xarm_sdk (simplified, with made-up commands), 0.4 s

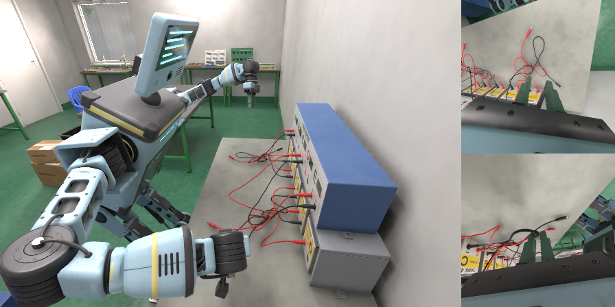R 446 -338 899, -15 61 -77, -97 -24 0, 11. L 475 423 1070, 5 -34 -94, 38 88 -30, 28. Base. Camera 529 -728 1444, -13 85 -51, 99 14 -3
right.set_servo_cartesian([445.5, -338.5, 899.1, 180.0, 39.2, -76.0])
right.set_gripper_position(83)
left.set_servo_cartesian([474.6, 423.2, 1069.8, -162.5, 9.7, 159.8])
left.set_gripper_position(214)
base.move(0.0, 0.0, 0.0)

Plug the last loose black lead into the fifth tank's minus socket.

right.set_servo_cartesian([479.1, -329.0, 897.2, 179.8, 41.9, -110.1])
right.set_gripper_position(0)
left.set_servo_cartesian([474.8, 423.2, 1069.7, -162.5, 9.7, 159.8])
base.move(0.1, 0.0, 0.0)
